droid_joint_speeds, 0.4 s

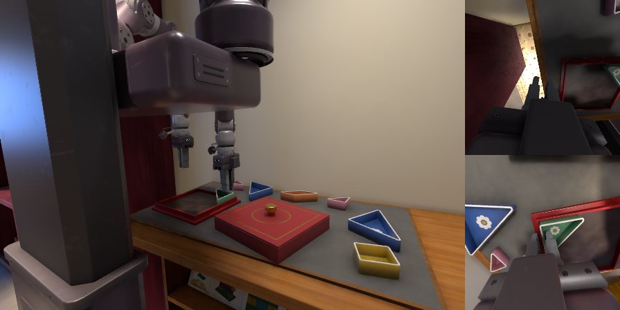R joints -38 61 32 74 -1 13 134, 370 50 62, 0 -1 -100, -99 11 0, 16. L joints 16 46 33 94 0 7 -35, 394 285 126, 0 0 -100, -33 -95 0, 16. Torso joints 886. Base. Camera -289 -400 300, 83 53 -15, 54 -84 -4

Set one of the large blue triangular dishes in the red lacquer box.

[0.27, -0.34, 0.20, 0.39, -0.02, -0.25, -0.12, 0.83, -0.39, -0.01, -0.02, -0.02, -0.02, 0.04, 0.41, 0.83, 0.000, 0.000, 0.000, 0.000]
